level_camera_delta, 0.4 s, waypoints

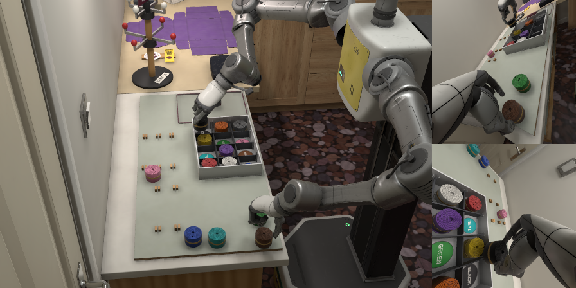R -48 1085 1517, -34 90 27, -62 0 -79, 30, tips 13 17 134, 16 78 135, 7 48 68, -11 47 60. L 149 1140 1050, 0 100 0, 78 0 -62, 39, tips 12 -12 134, 16 -89 136, 7 -47 80, -11 -43 71. Base. Camera 1217, 0 62 78, 100 0 0

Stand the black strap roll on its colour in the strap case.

R506549556501499500485t501518497i503484497m500500501r500500500 L500500500500500500499t500500500i500500500m500500500r500500500 B500500500
